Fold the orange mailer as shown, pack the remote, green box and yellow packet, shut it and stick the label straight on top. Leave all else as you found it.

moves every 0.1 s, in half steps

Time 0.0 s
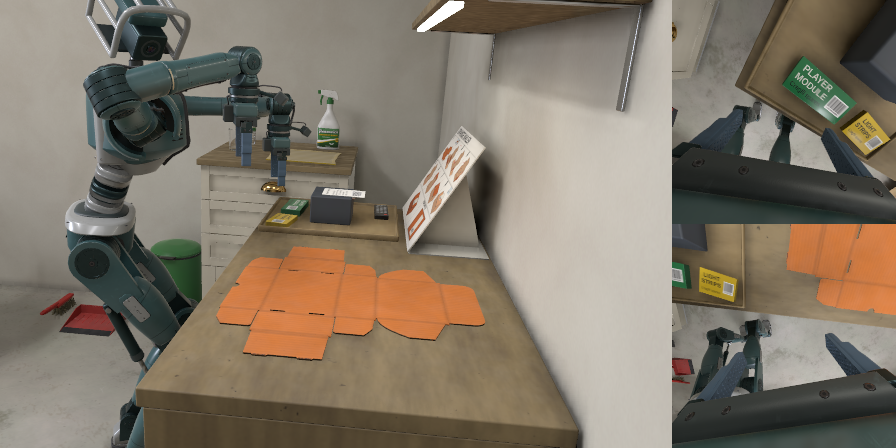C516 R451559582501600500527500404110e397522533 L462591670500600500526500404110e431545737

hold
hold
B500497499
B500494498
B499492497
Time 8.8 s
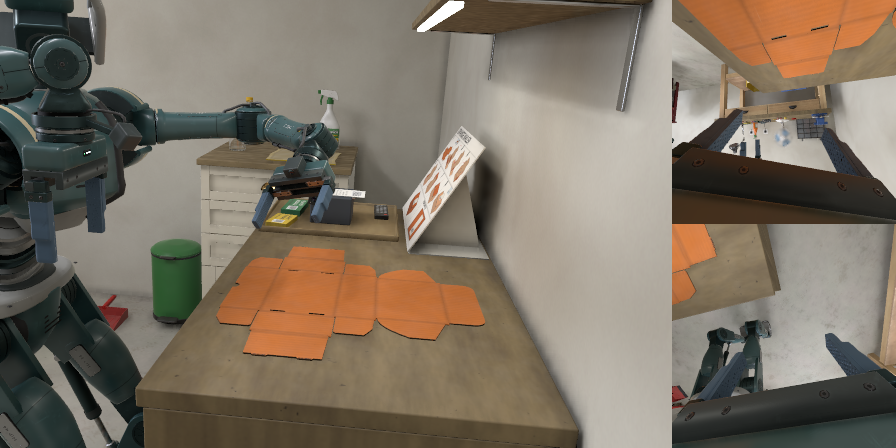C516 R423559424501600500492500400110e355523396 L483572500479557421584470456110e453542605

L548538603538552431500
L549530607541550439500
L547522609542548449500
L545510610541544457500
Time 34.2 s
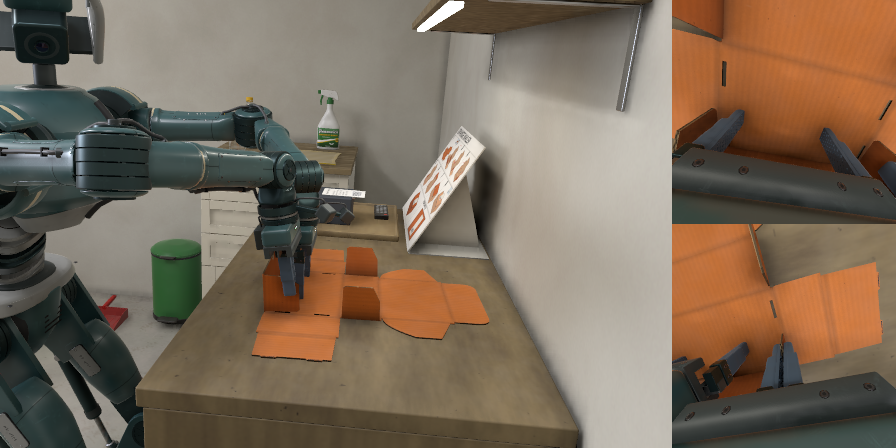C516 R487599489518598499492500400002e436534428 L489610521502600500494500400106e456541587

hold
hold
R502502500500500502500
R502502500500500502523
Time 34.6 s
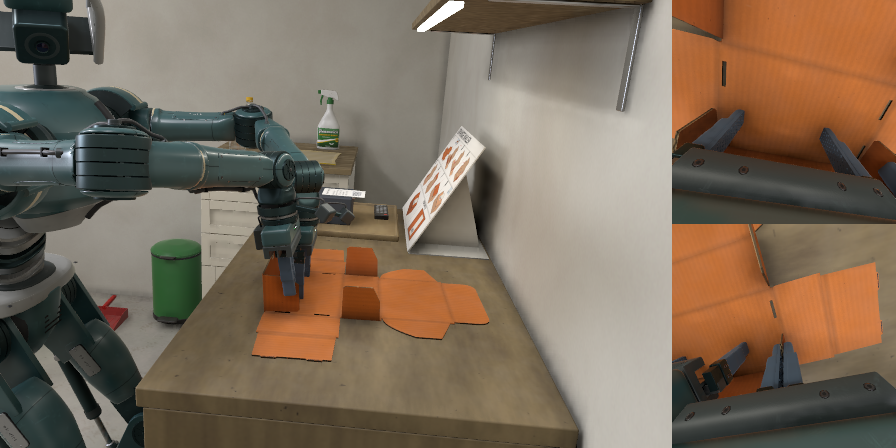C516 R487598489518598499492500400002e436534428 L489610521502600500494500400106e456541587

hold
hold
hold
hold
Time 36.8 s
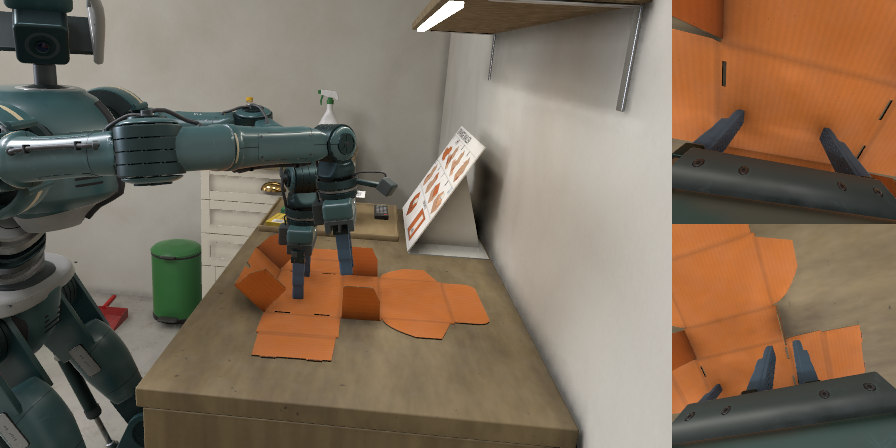C516 R513586488517599499494500400025e443533444 L489610521501600500494500400106e456541587

R570564496500496498500
R544584497
R522572497
R510544499
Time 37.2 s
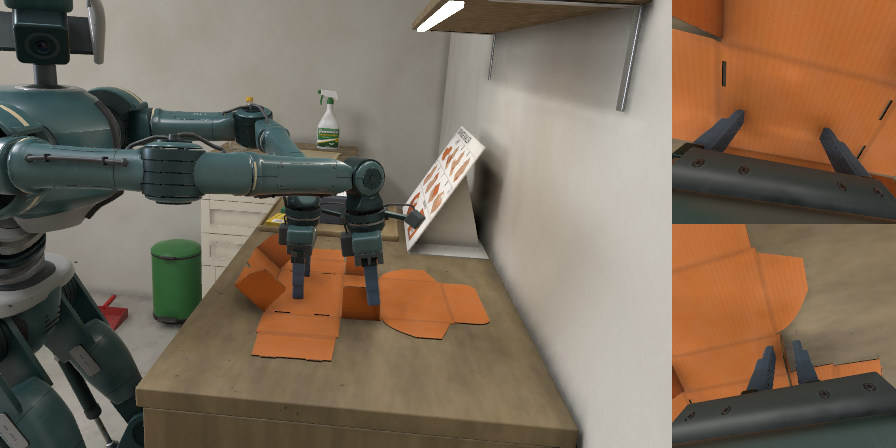C516 R523600487517599499496500400025e446542455 L489610521501600500494500400106e456541587

R506518499
hold
hold
R500502502500500500492
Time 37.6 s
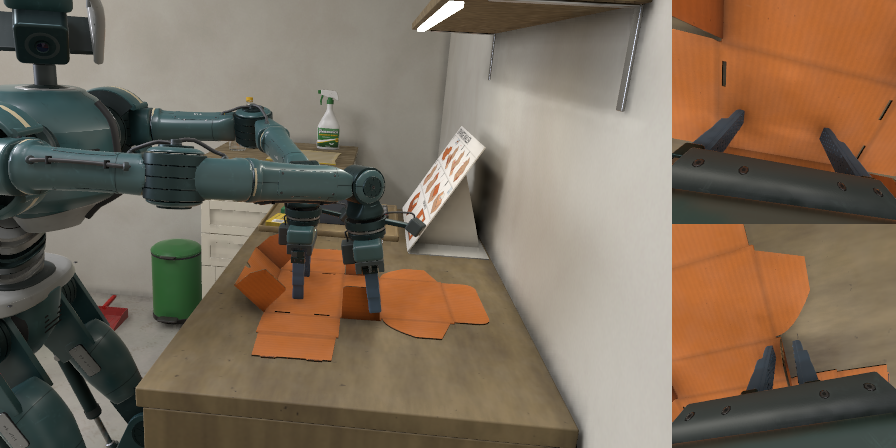C516 R524602487518598499496500400025e447544455 L489610521501600500494500400106e456541587

hold
R502502500
R502502500500500500492
hold
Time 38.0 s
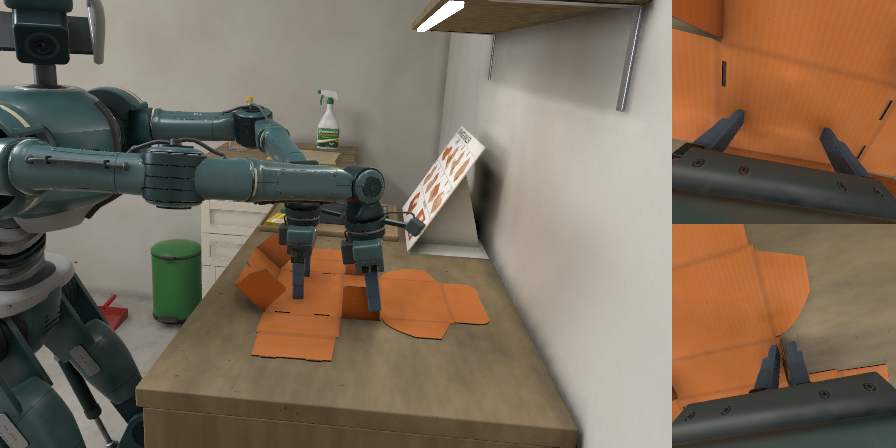C516 R524602487518598499495500400009e447543455 L489610521501600500494500400106e456541587

R502502500500500500496
hold
R504502496498500500497
hold
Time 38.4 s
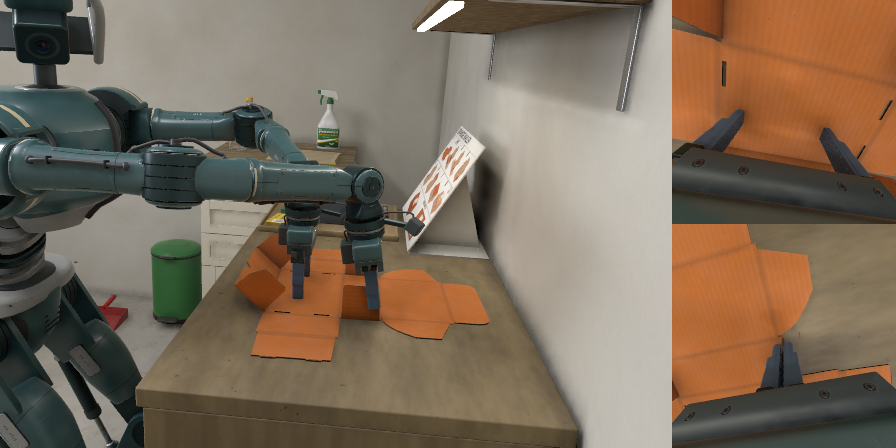C516 R523602488518598500496501400003e447544455 L489610521502600500494500400106e456541587

hold
hold
hold
R491488495498500498500
R477476495500502496500
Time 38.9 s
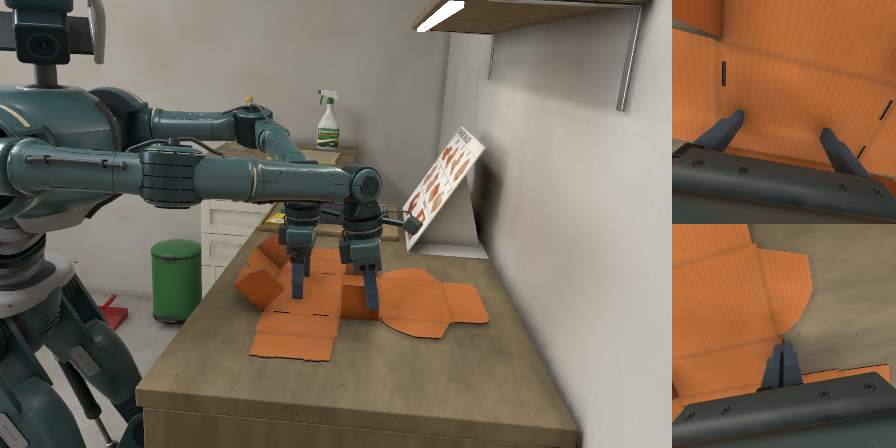C516 R522601487520598499495500400003e446543453 L489610521501600500493500400106e456541587

R462466498499500492500
R450462502499498492500
R440472505499496490500e472464435
R434484508501496488500e471466439
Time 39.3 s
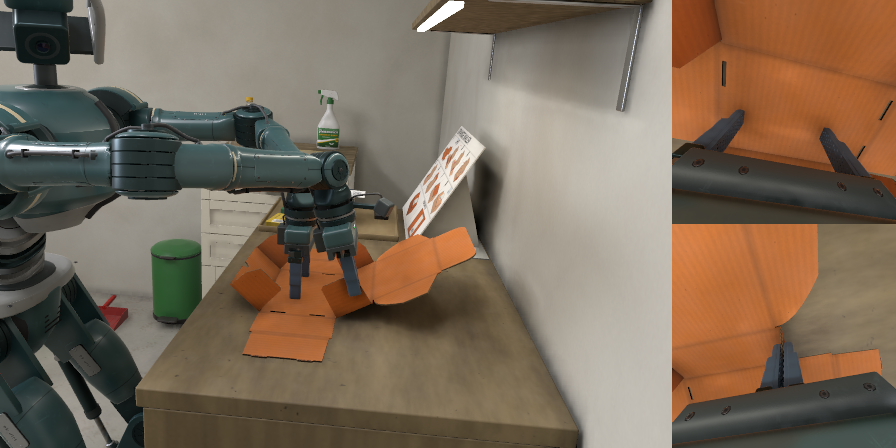C516 R513595487531595498494500400003e442537440 L488610521501600500491500400106e456541587

R429500510499496490500e472478447
R429516510499496492500
R437534509500496498500
R447542508498496502500
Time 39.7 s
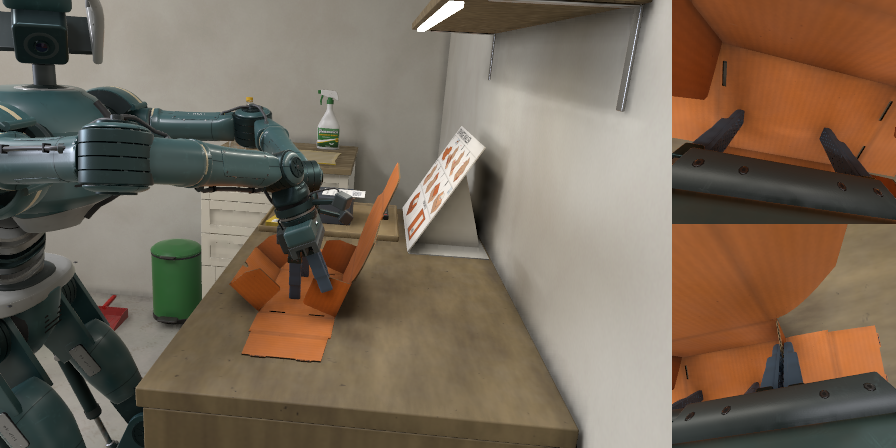C516 R502595488541591498494501400003e436533429 L488610521501600500491500400106e456541587

R464538506
hold
hold
R496520502501498508500
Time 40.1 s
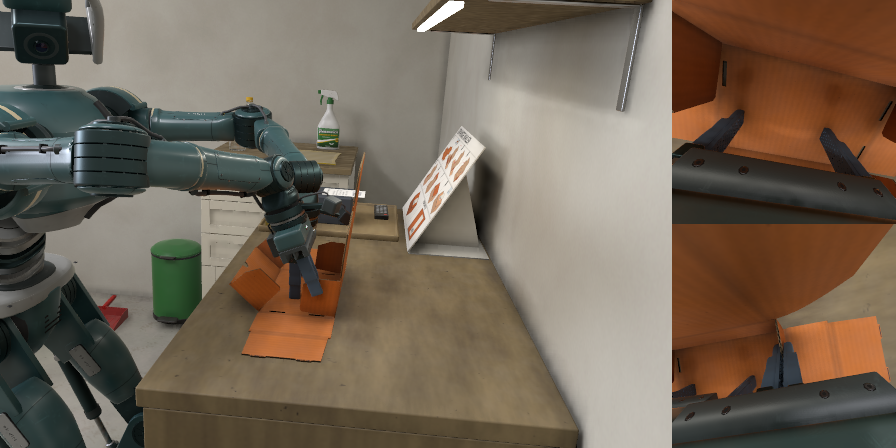C516 R499597488541591498495500400002e435534428 L488610521501600500491500400106e456542587

L503518508502496500460
L504480514501496492460
L505436522500498482460
L505400524497500474460
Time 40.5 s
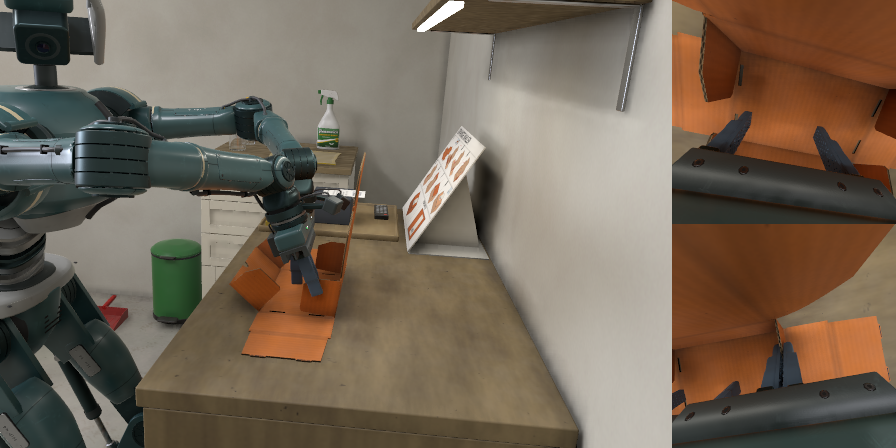C516 R499597488540592498494500400002e435534428 L489602524509600499491500400082e456537591

L503398530497500472460
L503424542496500468460
L504454554498500464460
L501480560498498462460
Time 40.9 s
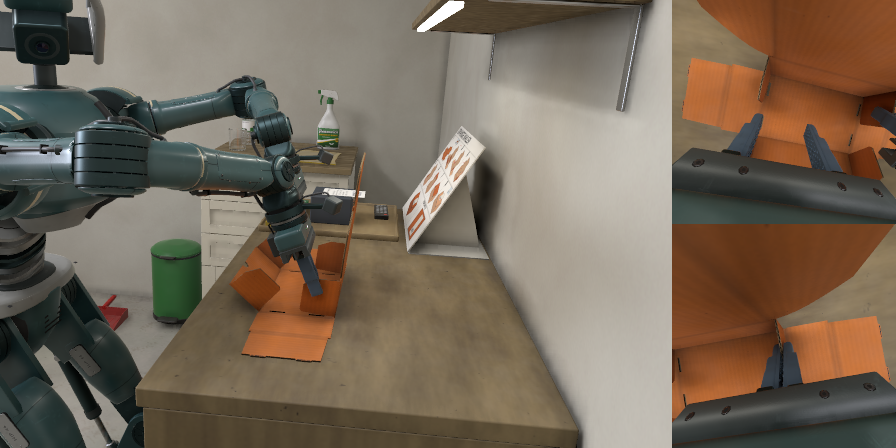C516 R499597488540592498495500400002e435534428 L489588533533594497491500400054e451527604

L499496559498498462500
L494528549498500464500
L488558538498500468500
L482588520497500474500
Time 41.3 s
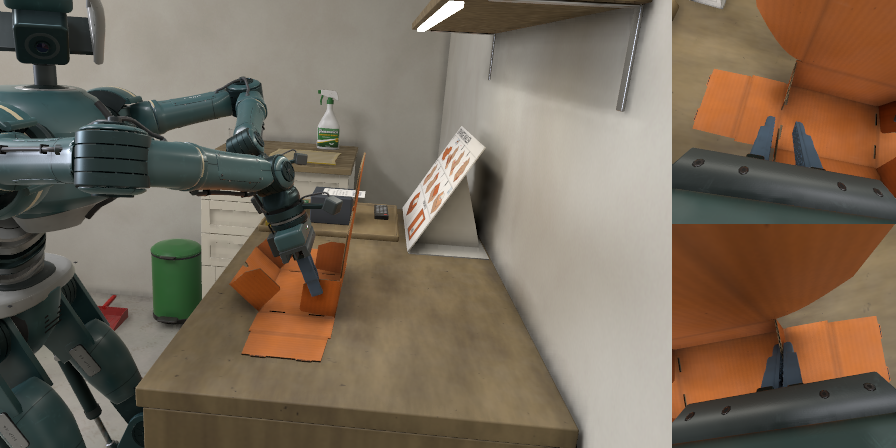C516 R499597488540592498495500400002e435534428 L486595542556583496492501400026e447528616

L483594508497500478500
L488564501
L496524498
L502504500
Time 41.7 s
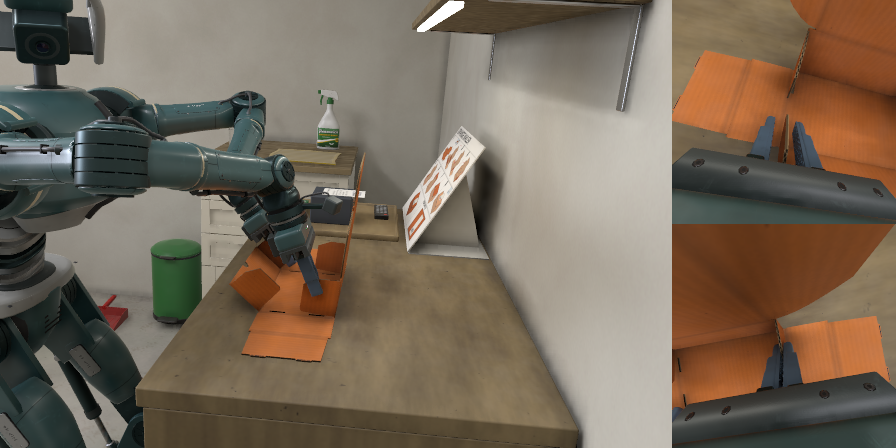C516 R499597488540592498495500400002e435534428 L484605543562578495492500400026e449536615

hold
L502502500500500500500
hold
L506506499500500502500
L512512501501500506500
R494522503 L524514499501500510500
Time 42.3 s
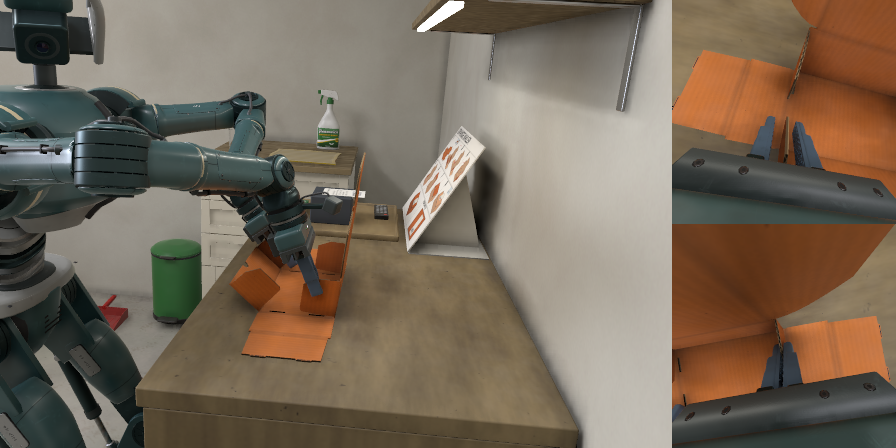C516 R499597488540592498495500400002e435534428 L485606543561579495492500400026e449536615

R490526503 L538508496500500514500
R488526503 L550506494499500512500
L556508496501500506500e506496485
L552514498
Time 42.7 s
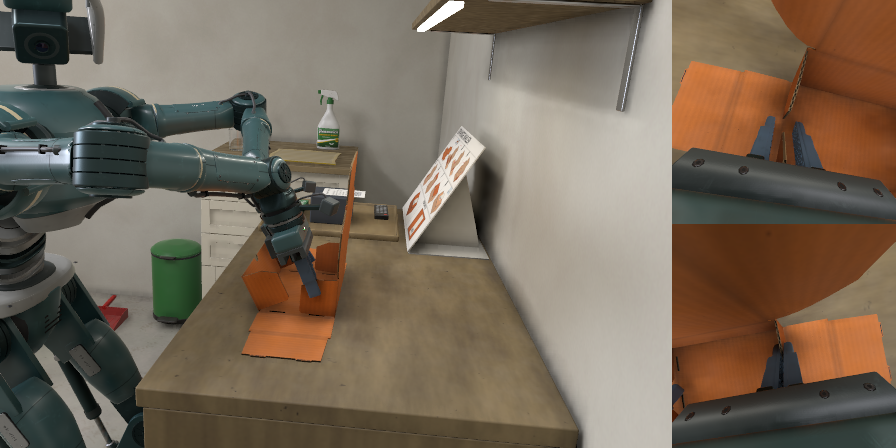C516 R498598488541591498495500400002e435534428 L494607542555584495492500400026e450536613

R494522503 L548518498
L536520498
hold
hold
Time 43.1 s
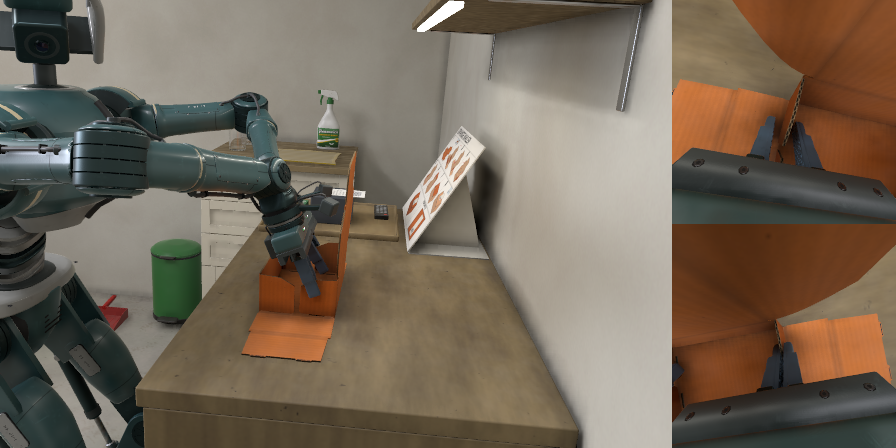C516 R498598488541591498495500400002e435534428 L501608541554584495492500400026e451536611

hold
L502510502500500498474
hold
hold
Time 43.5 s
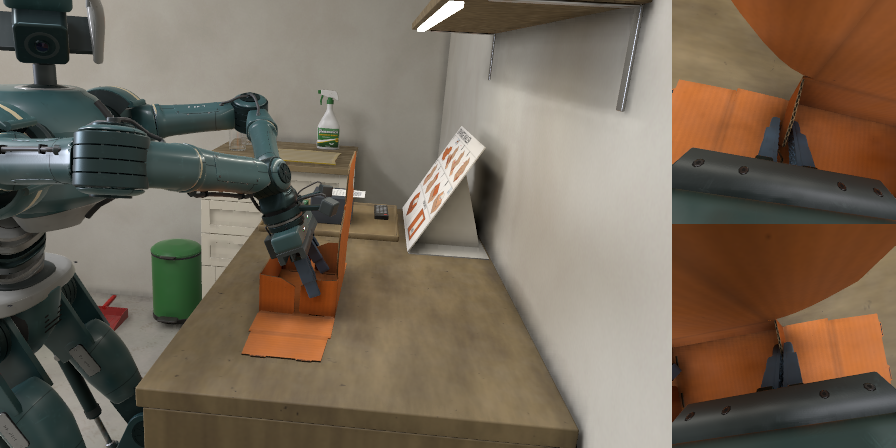C516 R498598488541591498495500400002e435534428 L501608541554584495492500400009e451537611

hold
hold
hold
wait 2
R498512502500500504520 L500504502
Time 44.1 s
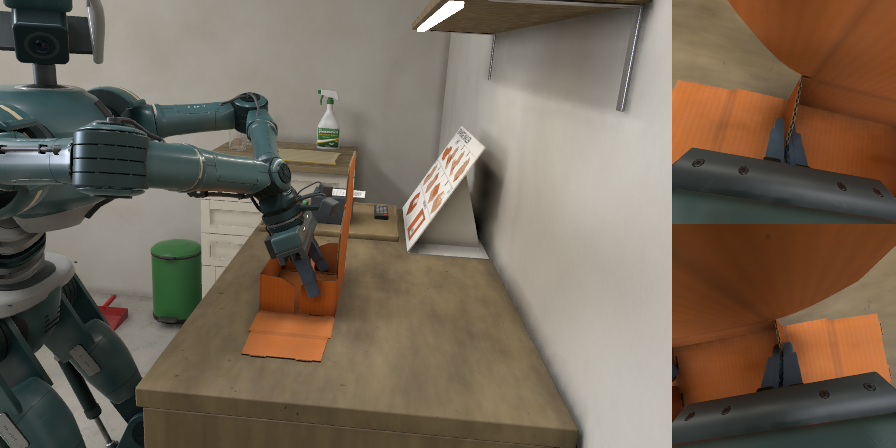C516 R498598488541591498495500400002e435534428 L501608541554584495491500400003e451537611

R498496500500500500500 L500502502500500500500
R483464494502498500500 L500500502
R468424486508498499486
R459428460518494500500
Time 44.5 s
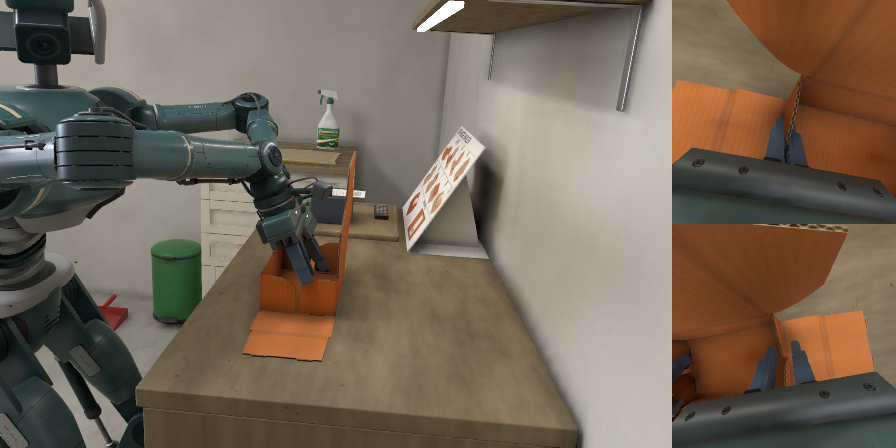C516 R493588486542591502496504400016e432531424 L501608541554584495491500400003e450536611

R460448434528492499500
R462466418534490500500 L500500498
R468476417534492500500
R477492420535498504500 L500492500
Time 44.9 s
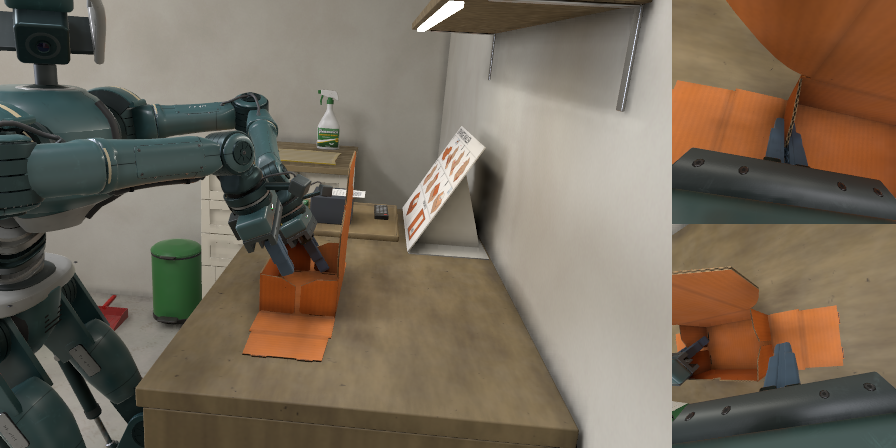C516 R486581469541587526502527404000e412534404 L501608541554584495491500400003e451536611

R485506425533502510500 L500484500
R494516428532506516500 L500474500
R498522434530508519500 L500468500
R499526436530510519500 L500464500
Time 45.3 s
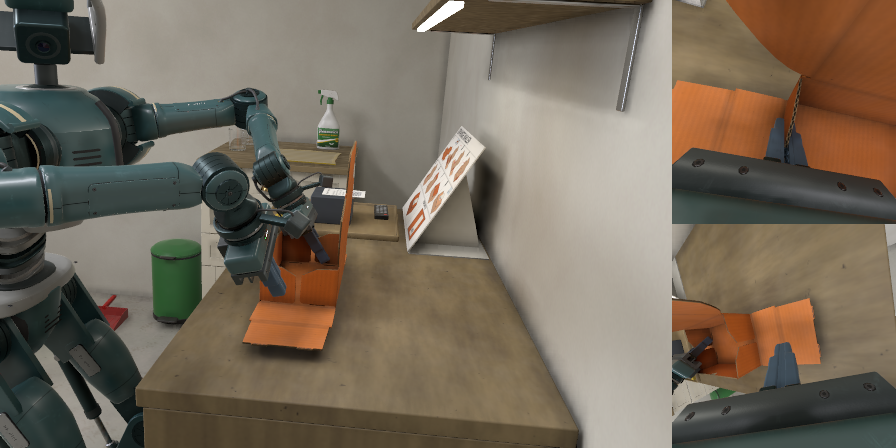C516 R485585455533583544494549413000e400541397 L501602541554584495491500400003e450534612

R499528436530510517500 L500462500
R499534442530510517500 L500464500
R501546456530510517500e498516496 L500464500
R502570484526508517500 L500468500
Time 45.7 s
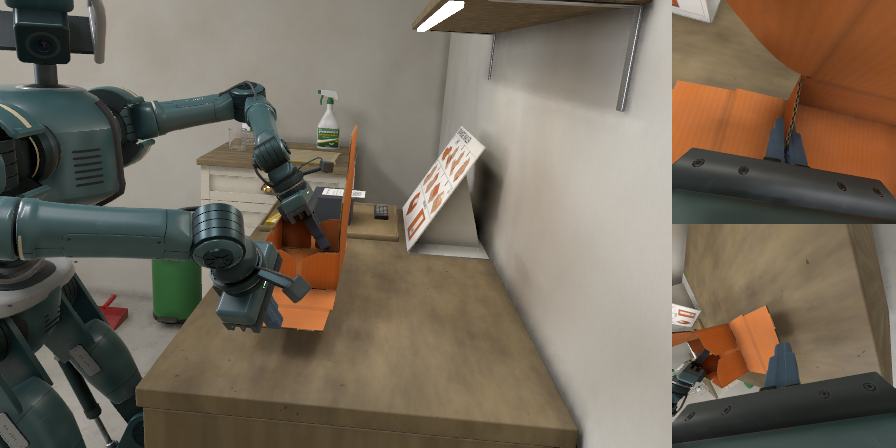C516 R485593444526575560482565426000e397545395 L501595541554584495491500400003e449530613

R505582509520506514500 L500472500
R502560516511504509500 L500484500
R501524508
hold
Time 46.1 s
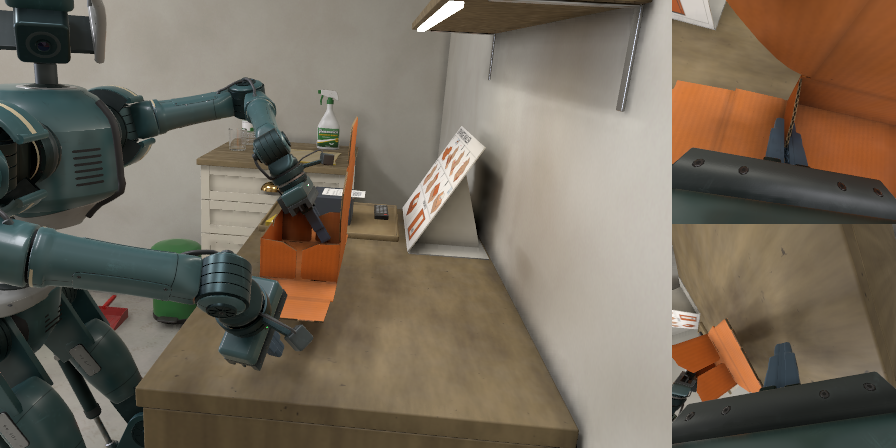C516 R485603446524572565476569432000e400549397 L501592541554584495491500400003e448528613

hold
hold
hold
R498498500
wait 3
